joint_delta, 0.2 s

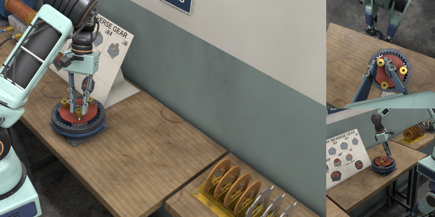R joints 6 38 52 110 -31 69 -162, 344 200 124, -23 -22 -95, -70 71 0, 25. Torso joints 401. Base. Camera -28 -714 934, 48 61 -64, 82 -57 7

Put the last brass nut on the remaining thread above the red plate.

R498503498501497496502491
